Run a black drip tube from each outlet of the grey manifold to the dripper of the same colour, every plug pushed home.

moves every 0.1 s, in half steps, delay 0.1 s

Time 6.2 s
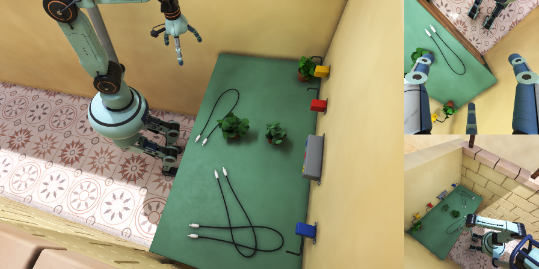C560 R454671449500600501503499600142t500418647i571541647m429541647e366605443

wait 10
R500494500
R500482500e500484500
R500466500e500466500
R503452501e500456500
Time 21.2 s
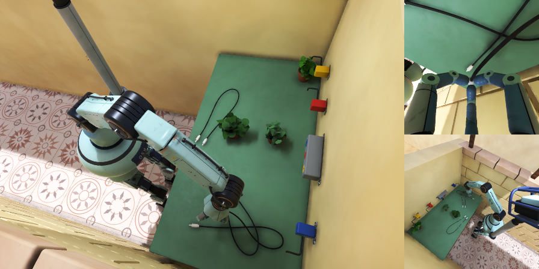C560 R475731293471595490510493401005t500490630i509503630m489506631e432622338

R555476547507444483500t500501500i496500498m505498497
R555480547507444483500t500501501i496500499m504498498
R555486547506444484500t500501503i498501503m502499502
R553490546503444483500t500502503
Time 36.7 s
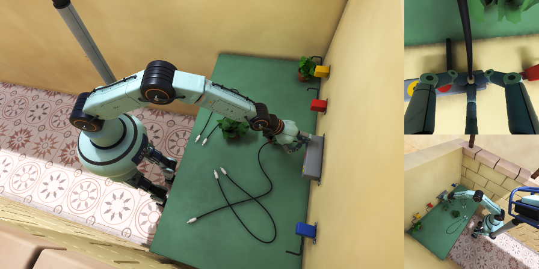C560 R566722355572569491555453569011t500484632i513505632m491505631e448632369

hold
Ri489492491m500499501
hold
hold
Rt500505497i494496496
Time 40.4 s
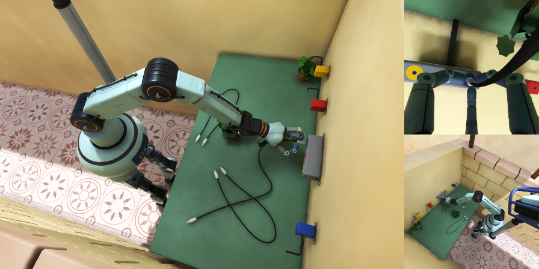C560 R563724355590540481532470590021t500480632i514508633m484510632e448632371

R503504501490502471500t500504500i495497499m504497500
R501504502494502480500t500504500i495497499m504497500
R500502500t500504500i495498500m504498500
Rt500504500i500501500m500501500
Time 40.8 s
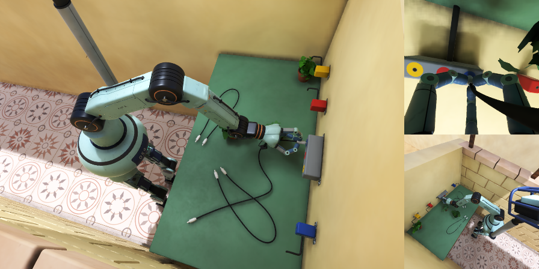C560 R563724356594524478529470591010t500485633i509505633m488507633e451638372

Rt500500499i499500499m501500499
R502500499t500506496i490494492m510494493
Rt500511491i482489484m518489485
R500500500499500503500t500516488i478487478m523487479
R500498500501500509500
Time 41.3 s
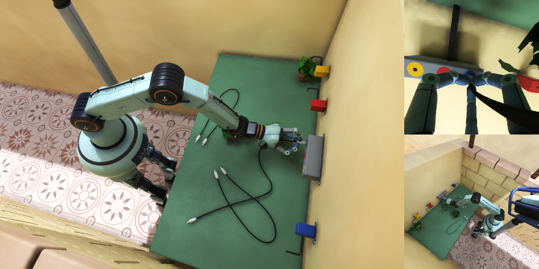C560 R563724355594524477529470591009t500486632i508504632m488507633e451638372

R503498501503502508500
R508498497
R512500496
R515500497
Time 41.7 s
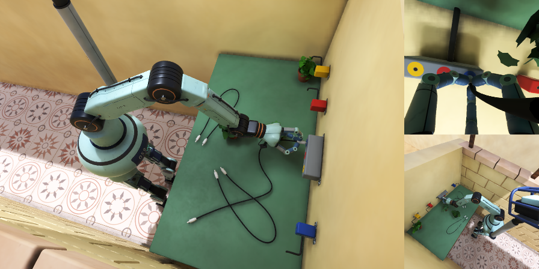C560 R563723355593528477531470590008t500486632i508504633m488507633e451637372

R517502496
R517504496
R517502493
R514502493
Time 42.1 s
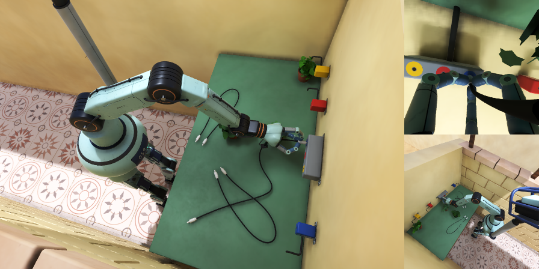C560 R565723355593528477531470590008t500486632i508504633m488507632e451638372

R513500494
R513498494
R515498494
R517500496
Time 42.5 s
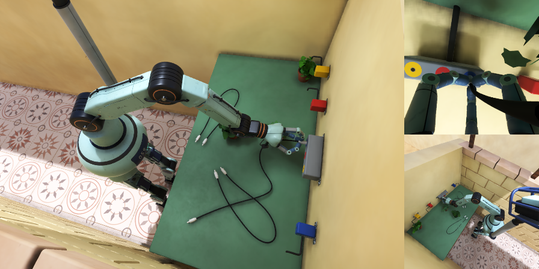C560 R565723355593528477531471590009t500486632i509504633m488507632e451638372

hold
R515502494
R513502494
R505502497
R503500498
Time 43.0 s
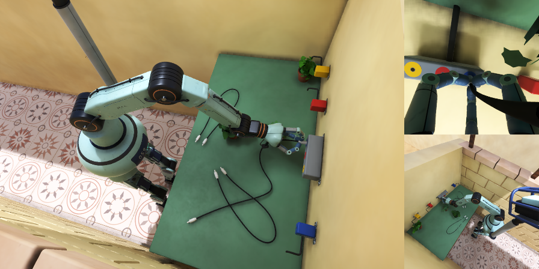C560 R565723355593528477531471590008t500486632i509504633m488507632e451638372

R503500498
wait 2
R503500498t500509494i487493490m513493491
R499500498501500502500t500500499i499500500m501500500
R493498500503498505500t500498500i502501500m498501500
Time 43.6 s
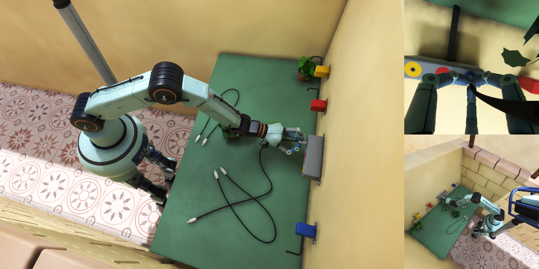C560 R565723355593528477531470590008t500486632i509504633m488507632e451638372

R485496503507498510500t500495500i504502500m496502500
R483490504514500517500t500489500i512507499m491505499
R483486504522500521500t500492500i512507499m492505500
R485482503527500525500i508505500
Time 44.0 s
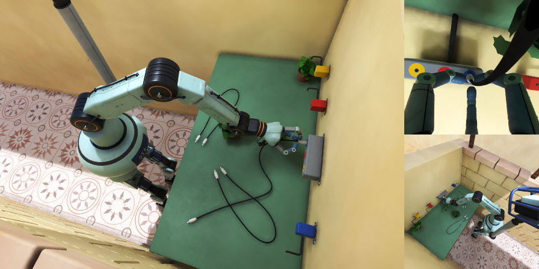C560 R562722356590538480534466588023t500478632i516508632m483510632e449633372

R488482504527502528500
R491478501525504526500
R491476501525506526500
R491474501524506527500
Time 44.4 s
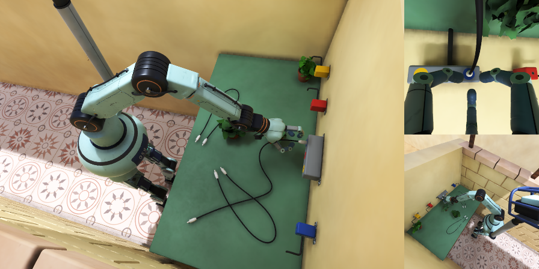C560 R559718357579560489544456578032t500476632i521512633m479512632e443623370

R492470503524506527500
R494468502521506527500
R494464499517508525500
R494466499512508521500
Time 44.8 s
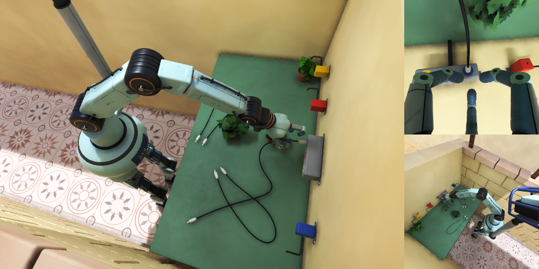C560 R557711357566575496557454568032t500476632i521512633m479512632e441620369

R494468502509506516500
R497480502
R500492500
hold
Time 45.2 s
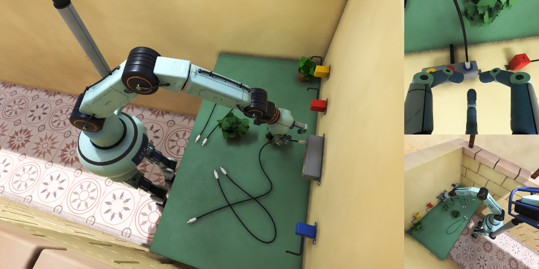C560 R556707358561580497562455565032t500476632i521512633m479512632e440619369

hold
hold
R480502492505508504500
R457502484508516509500
R432504469515526514500
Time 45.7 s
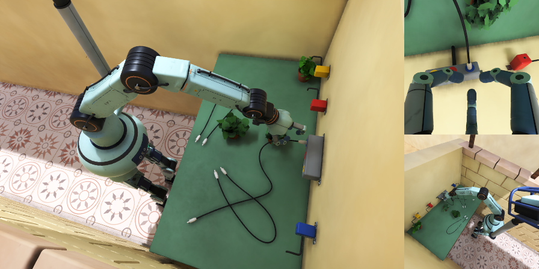C560 R553707357559581497565455561032t500476632i521512633m479512632e439618369

R417510460518534519500
R412516454519542521500
R412520449519548521500
R415522451516550520500
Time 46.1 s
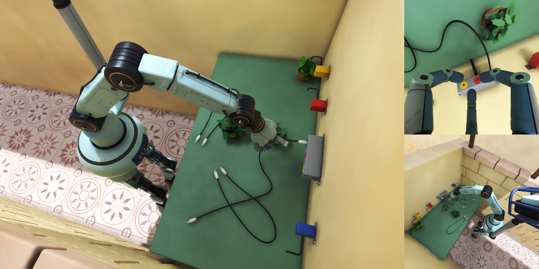C560 R535710348547588494584458535032t500476632i521512633m479512633e433610366

R417522450516550520500
R420526451515552519500
R424526450512554518500
R430526451511554519500
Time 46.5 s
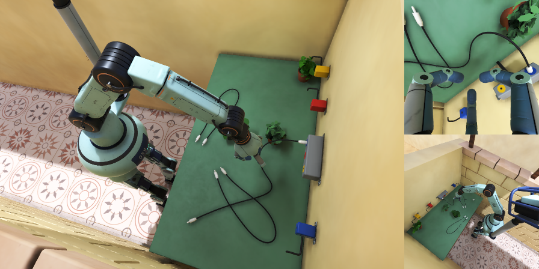C560 R515716335529595489595470491032t500476632i521512633m479512632e427606361

R431528453510554518500
R433530452507554517500
R434530453504554517500
R435530452501556516500
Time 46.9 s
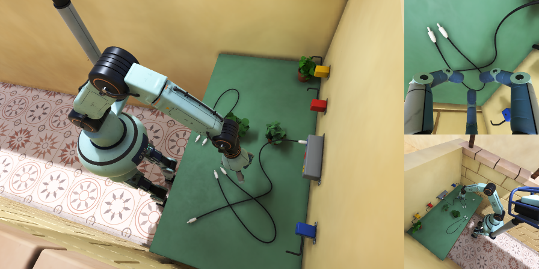C560 R500722325512598487586483452032t500476632i521512633m479512632e427607357

R435530452501556516500
R437530454500554514500
R438530453499554516500
R439532454496554515500
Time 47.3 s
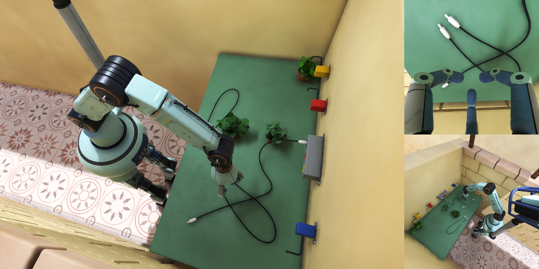C560 R487728316498599486565491424032t500476632i521512633m479512632e427609353

R442532455493556515500
R442534455491556516500
R442534455489554515500
R442534455489554515500
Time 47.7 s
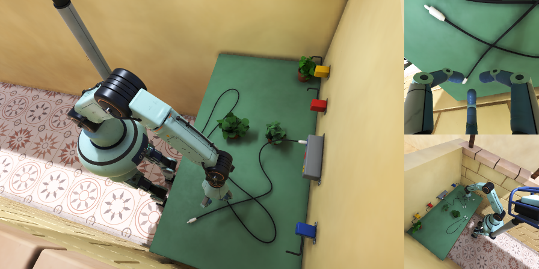C560 R474736306481597486529492405032t500476632i521512633m479512632e429614346

R443534457487552514500
R448532460487546514500
R457528469488538511500
R468522478490528510500
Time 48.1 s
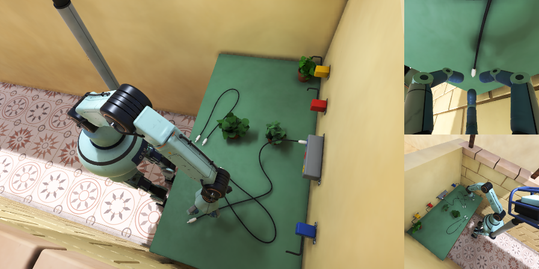C560 R462742297466593488494485401032t500476632i521512633m479512632e431621339

R477516484493520507500
R489508491495510503500
hold
hold
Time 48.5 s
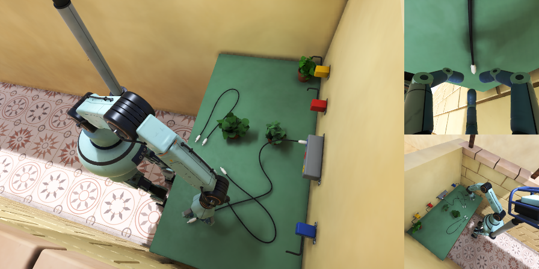C560 R458745294461591488483480404032t500476632i521512633m479512632e432624336

hold
hold
R488518494498496508500
R476538490495492518500
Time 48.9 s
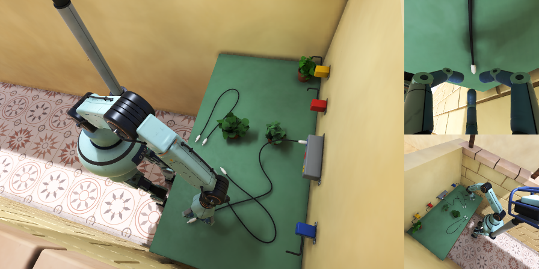C560 R457745294461591487483480404032t500476632i521512633m479512632e432624336

R472546488493490522500
R475542485491490518500
R479536490494494512500
R485530496
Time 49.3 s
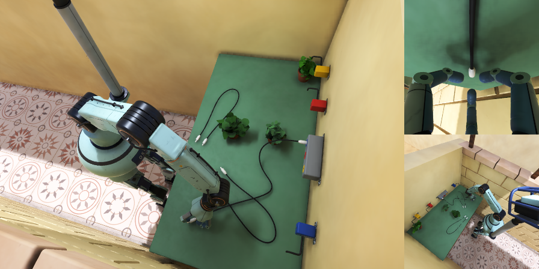C560 R451755291449584480493473404032t500476632i521512633m479512632e437633334

R493522497
R497518499
R500512500
Rt500499501
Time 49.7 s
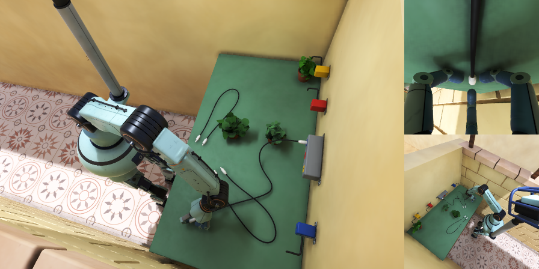C560 R450759291449583480494473404032t500477632i520512632m479512632e438637333

hold
hold
R502506499498500501500t500498502
Ri502500500
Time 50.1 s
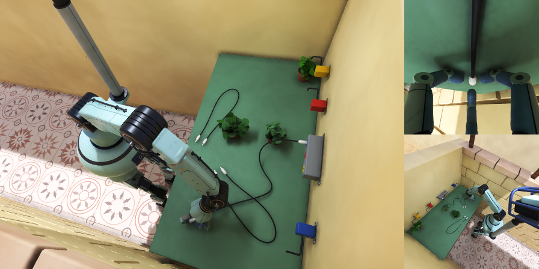C560 R450759291449584481494474404031t500477632i520512632m479512632e438637333

Rt500497502i502500501
hold
Rt500504501i497497501m504497500
hold
R499508498t500505500i496497500m504497500
Rt500504500i495497500m504498500
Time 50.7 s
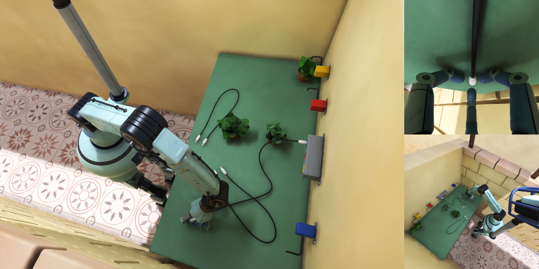C560 R450759291449584480494474404025t500480633i518510633m482510633e438637333

Rt500504500m504498500
Rt500504500i496497500m504498500
Rt500504500i495497500m504498500
Rt500504500m501500500
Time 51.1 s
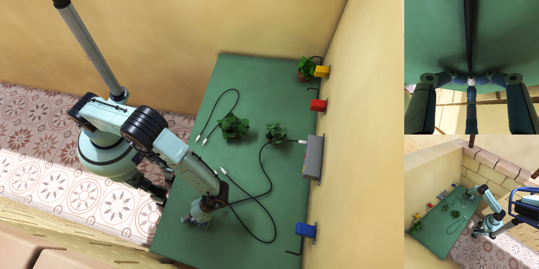C560 R450759291449584480494474404016t500484633i513508633m486508633e438637333

Rt500500499i498499498m503498498
Rt500502498i496497496m505497497
hold
R500506500
R500510500m503498499
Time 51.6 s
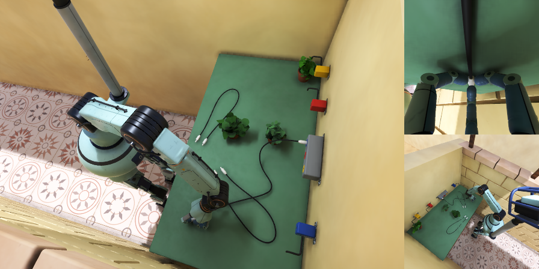C560 R450759290448583480494473404013t500485632i512507632m488507631e438637333

hold
R499512498
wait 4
R499504498
R499498498
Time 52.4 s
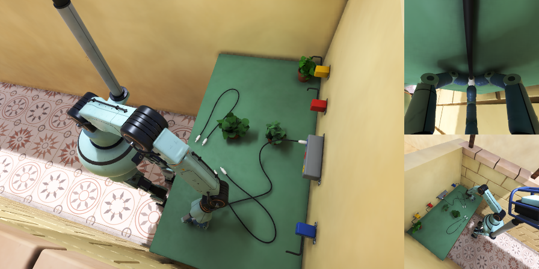C560 R450759291449583480494473404012t500485632i511508632m488507630e438637333

R499490498
R500482500
R500474500t500501499i498498498m500501501
R500470500
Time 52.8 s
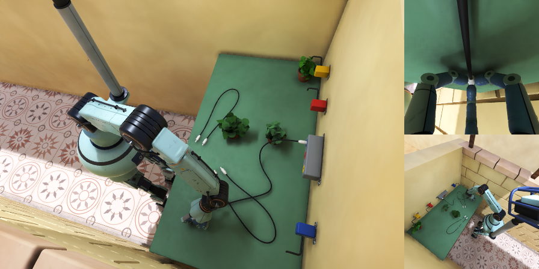C560 R450757290449583480494473404011t500485632i512508632m490506630e438636333

R500480500
hold
hold
hold
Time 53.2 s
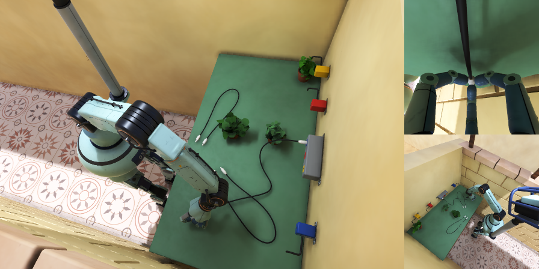C560 R450753290448583480494473404012t500484632i512508632m489507631e437633334

hold
R499480498499500498500t500502499i498497498m501499499
R501456494497502495500i497497498
R506432491494502492500t500503499i496496498m502498499
R509414489494500487500
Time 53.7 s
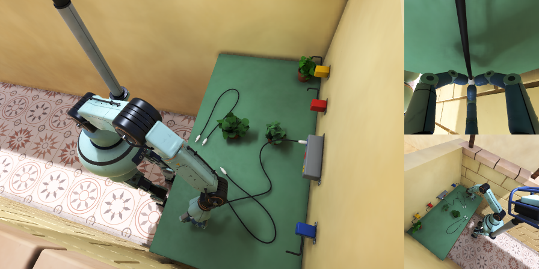C560 R450749290450584479493472404012t500484632i512507632m490506631e435629335

R516406484500490483500t500504498
R520410484509480482500m500499500
R529414482515468480500i496496497
R538422481517460479500i495495496m501499500
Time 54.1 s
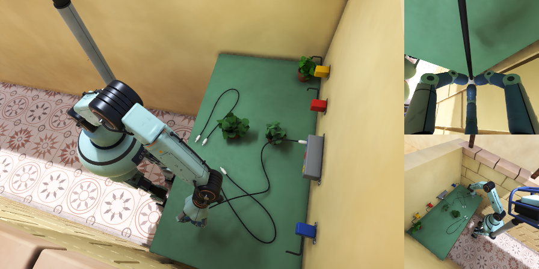C560 R454729286462589476496473404010t500485633i512507633m491505630e425614339

R542436480516454477500t500505497i495495495m502499499
R544450482514450478500
R543462485512448482500
R544470487509446484500i495494495
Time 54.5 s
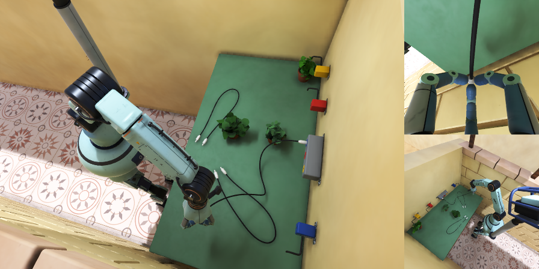C560 R463715283485596478525482405010t500485633i511507633m491505630e417605342

R544480487506446484500
R547484487503444483500m500500501
R549488486500444486500t500504497i496495496m499501501
R547494487495446486500i495494495m500500501
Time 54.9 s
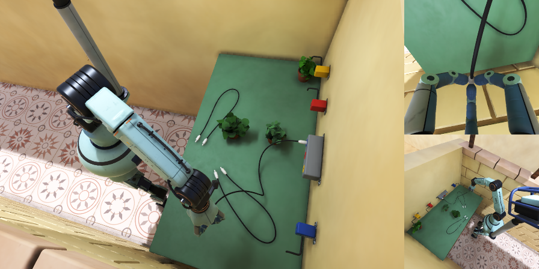C560 R475710279508598481563480425010t500485632i512507633m491504630e414603341

R548500489494446487500m499501501
R551502489491444487500i496495496
R551506489488444489500i495494495
R551510489486446490500t500505497m500500501
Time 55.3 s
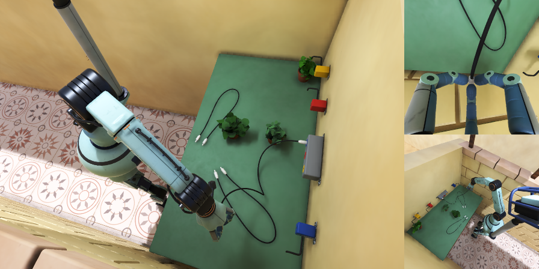C560 R486710277524595481585470457010t500485632i512507633m491505630e415606339

R555514491483446490500m501499500
R555516491482446491500
R556520490477448491500
R556526490475450493500
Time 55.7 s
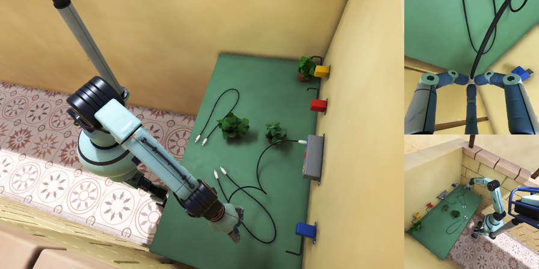C560 R497712275536592481592462493010t500485632i512507633m490505630e418609336

R559530491474450494500
R562534491472450495500
R566540491469452494500
R568544492468454496500
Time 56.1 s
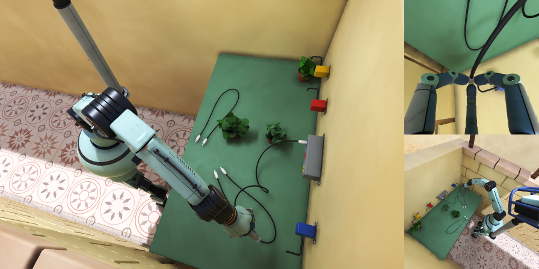C560 R510718273547586480586461534010t500485632i512507633m490505630e424617333

R561544494471462496500
R551542494476470497500
R540534494482478498500i495493495m500500501
R528526498487486499500
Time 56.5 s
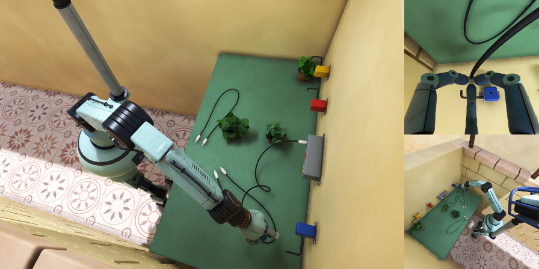C560 R524727271555580477571470564010t500485632i512507633m490505631e432628330

R516514501t500504497i496494495
R506504501499498498500t500503498i497495496m499501501
hold
Ri496495496
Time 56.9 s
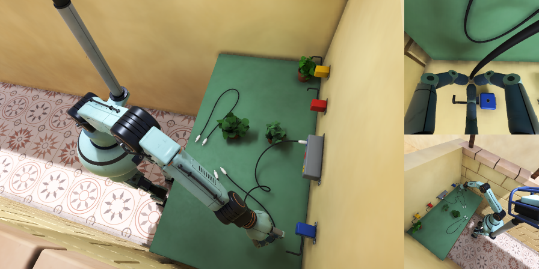C560 R528731271557579476566474570011t500485632i512507633m490505631e434633330

Rt500504498
hold
hold
hold
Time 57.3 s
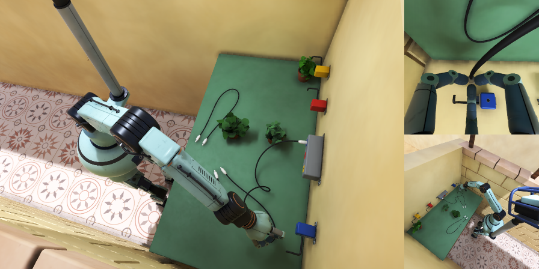C560 R528731271557579476566474570011t500485632i512507633m490506632e434633330

R507492510497498499500t500505497i494494495m503498498
R516482520493496497500i494493495
R525476529488496494500
R529474531483496493500
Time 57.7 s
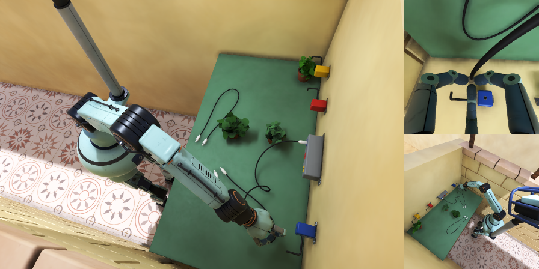C560 R529729273558578475565475572011t500485632i512507633m490505631e434631331

R530476526481496494500
R527484518481498494500t500506496m501499499
R523490509485498496500i494493494
R521494502491498497500
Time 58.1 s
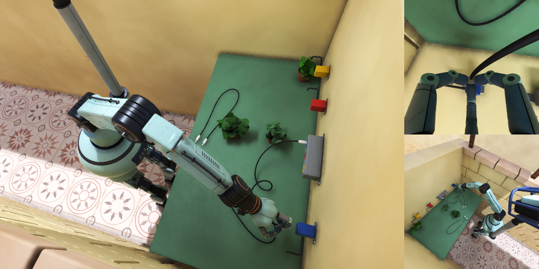C560 R535724278562571467562482576010t500485632i512507633m491505630e436629337

R516498499
R512500496
R509500496500502500500m500500501
R509500496
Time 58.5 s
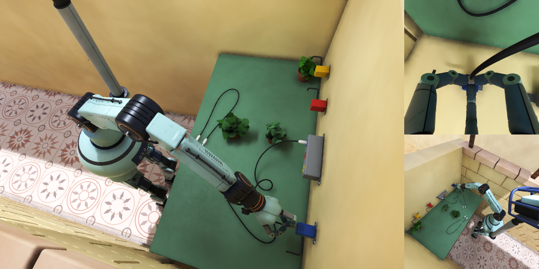C560 R539723278564568464561484578010t500485632i512507633m491504630e437631337

R511500498
R509500499
R508500497i492492493
Rt500507495i492491492m501499500
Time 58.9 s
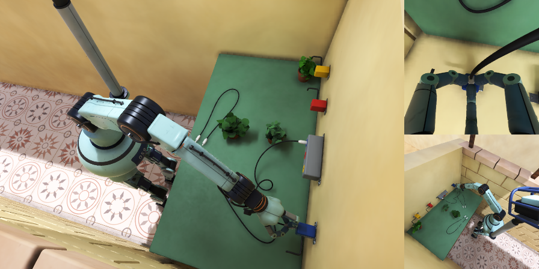C560 R540723277564568464561484577010t500485632i512507633m491504630e438632337

R508500497t500508494i491491491m502499499
Rt500508495
R506500498i491492492m502499500
R507500500
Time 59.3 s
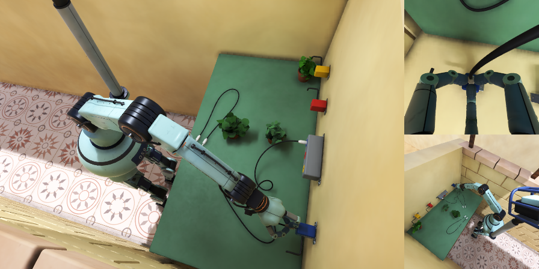C560 R541723277563568464561484577010t500485632i512506632m492504629e438632337

R508500502
R507498500
hold
R507498495
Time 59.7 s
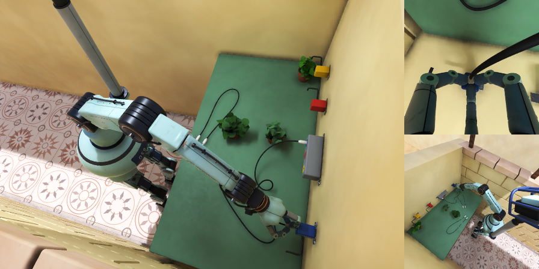C560 R541723277563568464561484577009t500485632i512506633m492504630e438632337

R507500495
R507502495
R508504497m500499501
R507504500
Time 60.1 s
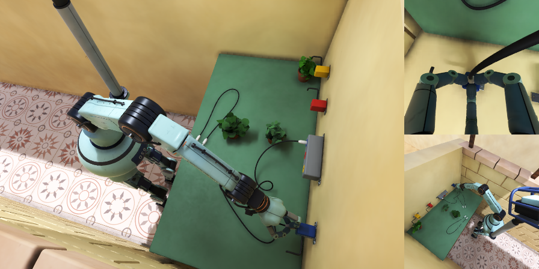C560 R541722277563568464561484577009t500485632i513506633m492504629e438633337

hold
hold
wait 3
Rt500504497i495496496
Rt500500501i499500500m501500500
